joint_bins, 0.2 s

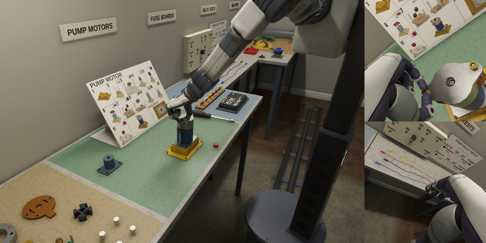R joints -46 65 92 129 93 -98 14, 304 -470 496, 0 0 -100, 100 0 0, 96, tips 15 -12 123, 21 106 124, 4 106 125, -13 107 122, -28 104 102. L joints 47 105 -100 110 5 -16 95, 321 563 148, 0 0 -100, -96 -28 0, 0, tips 18 -34 106, 19 -55 108, 7 -45 63, -10 -41 57, -22 -42 51. Torso joints 902. Camera -265 1165 608, 60 -64 -48, -73 -69 0

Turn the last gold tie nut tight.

128 128 128 128 128 128 128 255 128 128 128 128 128 128 128 128 128 128 128 128 128 128 128 116 126 140 108 110 181 104 0 128 128 128 128 128 128 128 128 128 128 127 127 128 128 128 128
